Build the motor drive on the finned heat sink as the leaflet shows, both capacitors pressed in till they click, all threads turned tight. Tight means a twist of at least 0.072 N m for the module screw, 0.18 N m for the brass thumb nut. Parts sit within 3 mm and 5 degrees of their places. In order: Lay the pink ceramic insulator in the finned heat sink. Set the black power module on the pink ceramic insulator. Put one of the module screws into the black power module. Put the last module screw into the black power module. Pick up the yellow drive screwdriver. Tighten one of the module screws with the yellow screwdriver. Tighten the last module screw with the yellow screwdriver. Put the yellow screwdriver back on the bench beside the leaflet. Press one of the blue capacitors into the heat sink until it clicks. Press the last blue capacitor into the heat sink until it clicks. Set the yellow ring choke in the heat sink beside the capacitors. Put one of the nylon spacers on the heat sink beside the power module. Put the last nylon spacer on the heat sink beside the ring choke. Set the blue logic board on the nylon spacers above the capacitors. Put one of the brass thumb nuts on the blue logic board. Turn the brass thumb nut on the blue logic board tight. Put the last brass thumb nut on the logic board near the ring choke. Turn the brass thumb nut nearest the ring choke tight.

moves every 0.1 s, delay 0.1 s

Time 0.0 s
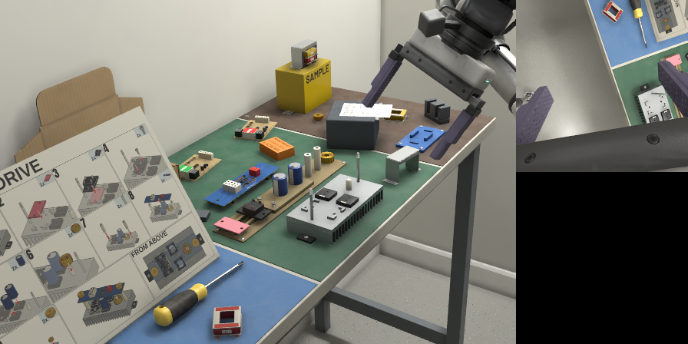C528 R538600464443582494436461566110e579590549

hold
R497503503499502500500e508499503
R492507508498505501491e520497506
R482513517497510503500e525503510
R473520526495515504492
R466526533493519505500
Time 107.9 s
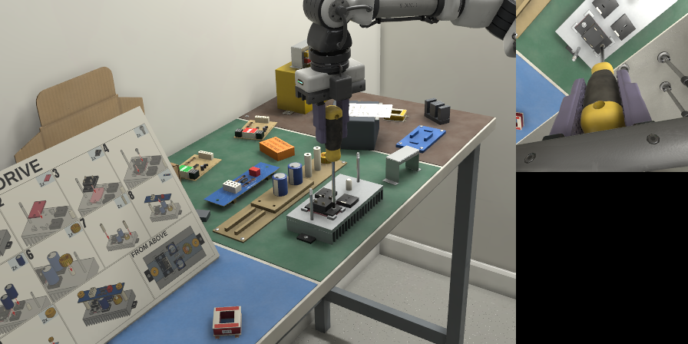C528 R521630525500600500594500534031e605586554

R501503500500556500500e503496498
R501503500500556500500e503499500
R501503500500553500500e501501501
R500503500500535500500
R500503500500515500500
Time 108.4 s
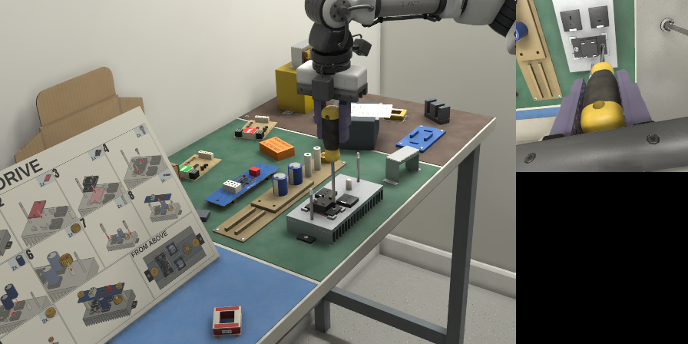C528 R521630525500600500581500441031e606585553

hold
hold
R500501500
R500499500
R500497500
R500496500500497500500
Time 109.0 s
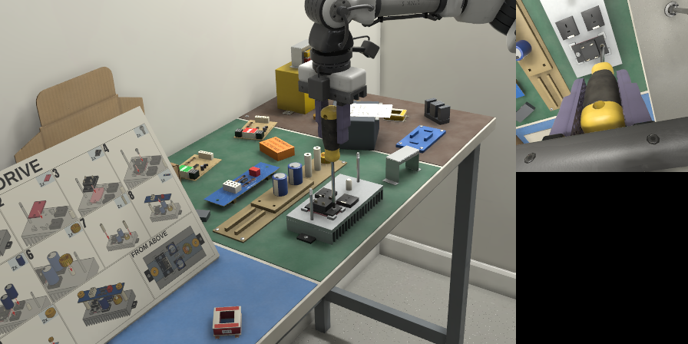C528 R521630525500600500573500431031e606584553

R499497500500478500500
R499499500500458500500e493520508
R499500501500447500500
R499500500500445500500
R499499500500445500500e494512504
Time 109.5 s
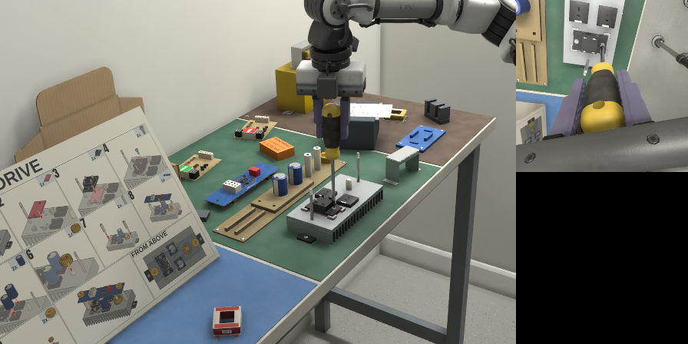C528 R521630525500600500596500473031e604590555

R499500500500445500500e496506502
R499500500500445500500e496504501
R499500499500445500500e498501500
R499500499500445500500e498499499
R500500499500445500500e500497499
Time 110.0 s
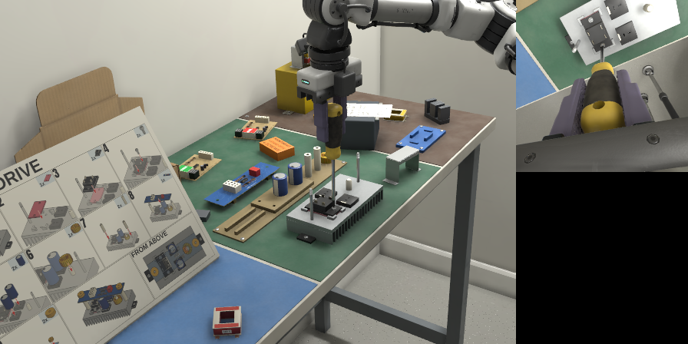C528 R520629525500600500569500572031e602594556

R500499499500445500500e499500500
R500499499500445500500e500498499
R500500499500444500500
R500500499500444500500e500499500
R501500499500445500500e499501500
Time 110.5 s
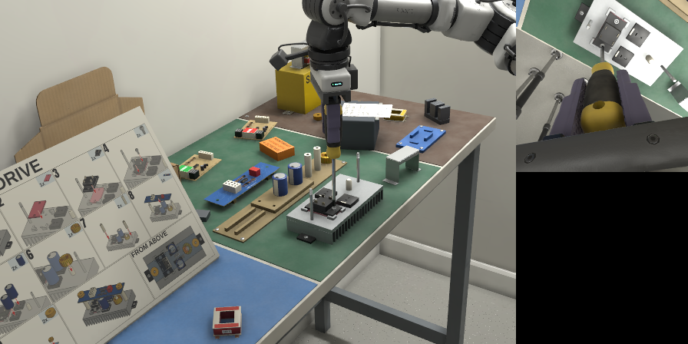C528 R520629525500600500478500598031e601595556

R501500499500445500500e502496499
R501500499500444500500e500501500
R501500500500445500500e502496499
R502500499500445500500e500503501
R502500500500445500500e502497499
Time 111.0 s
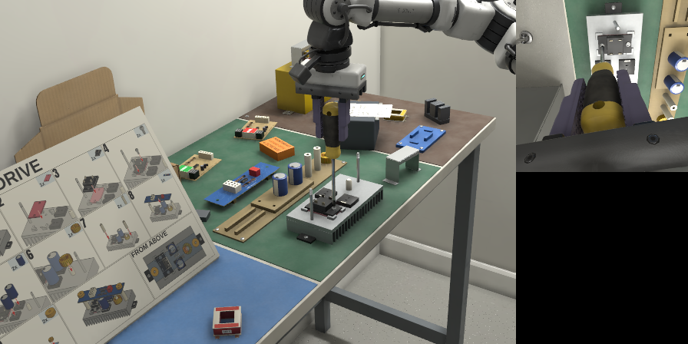C528 R521629524500600500407500537031e602594556

R501500500500444500500e499501500
R501499501500445500500e501497499
R501499501500445500500e499501500
R501500501500448500500e501495498
R500502500500466500500e502495498
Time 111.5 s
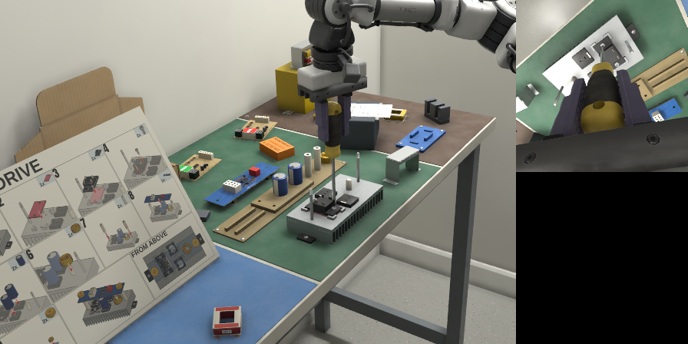C528 R522629525500600500418500443031e603594556

R500504500
R500505500500498500500
R500504500500503500500
R500503500500521500500
R500503500500542500500e502491497
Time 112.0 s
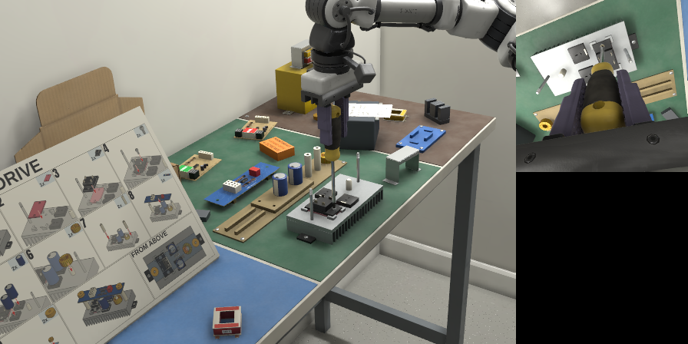C528 R522631524500600500428500430031e603593556

R499503499500554500500
R498503500500556499500
R499503500500556500500e502489495
R499503500500556500500e501496498
R499503500500556500500e498504501
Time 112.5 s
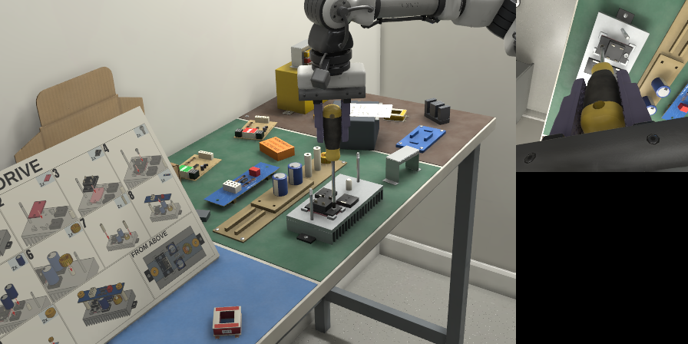C528 R521631524500600500401500515031e605586554

R499503500500556500500e499500500
R499503500500556500500e499502501
R499503502499557500500e501498499
R499503502499557500500e499503501
R499503501500556500500e500502501
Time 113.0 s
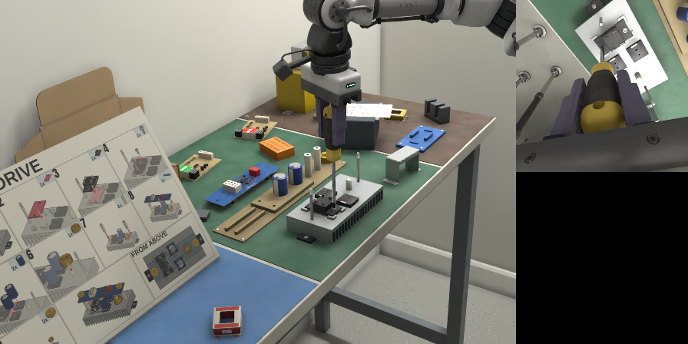C528 R521631524500600500449500586031e605586553

R500503501500556500500e499504502
R500503501500556500500e501501501
R500503501500556500500e500502501
R500503501500556500500e502499500
R500503501500556500500e502502501
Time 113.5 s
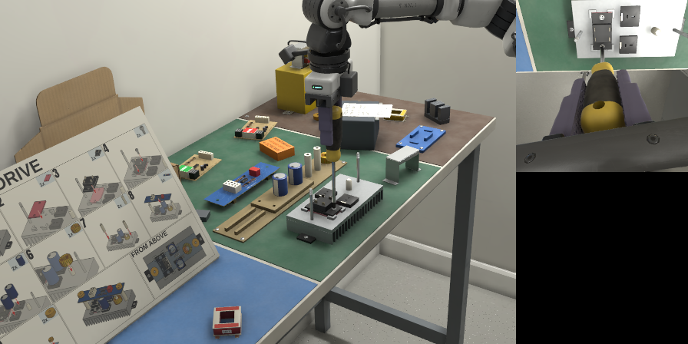C528 R520631525500600500552500586031e604586554

R500503501500556500500e503499500
R501503501500556500500e502502501
R502503500500557501500e504500500
R502503500500557501500e502502501
R501503500500556500500e502499500
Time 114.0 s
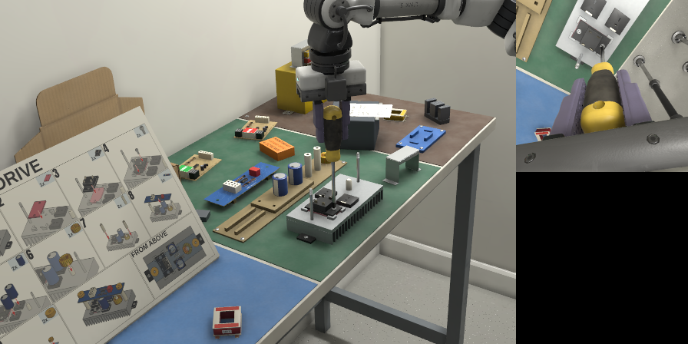C528 R521631525500600500599500515031e605586553

R501503501499556500500e502494497
R501503499500553500500e503493497
R500503500500535500500
R500503500
hold
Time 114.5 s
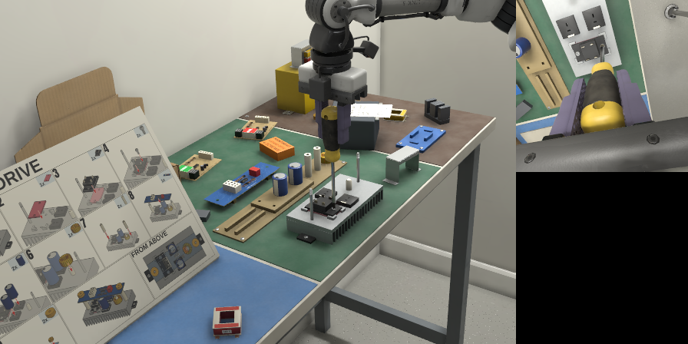C528 R521631525500600500574500433031e606584552

hold
R500501500
R500499500
R500497500
R500496500500497500500
R500497500500479500500
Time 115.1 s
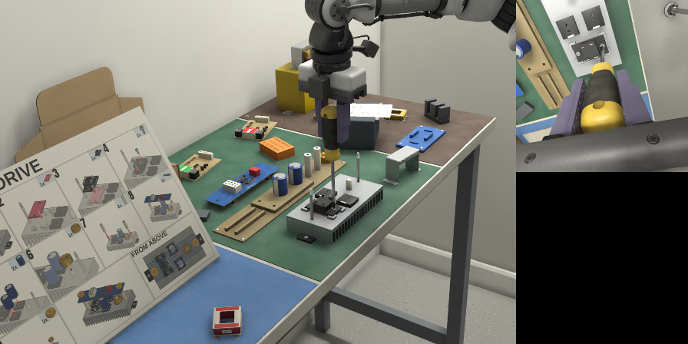C528 R521630525500600500574500432031e607583552

R499499501500458500500e491520508
R498500501500447500500
R499500500500445500500
R499499500500445500500
R499500500500445500500e495509503
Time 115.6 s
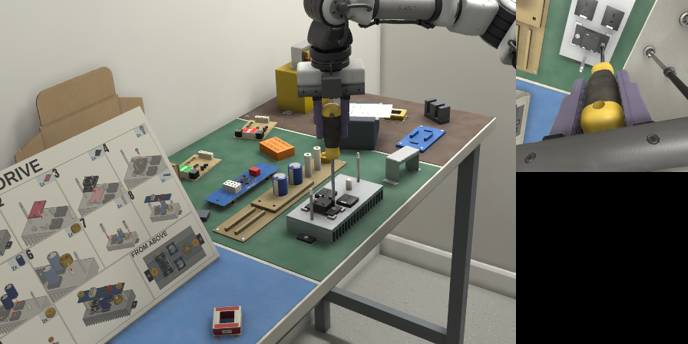C528 R521630526500600500600500493031e603592556

R498500500500445500500
R499500498501445500500e499497499
R499500498500445500500e499499499
R500500499500445500500e502494498
R500500498500444500500
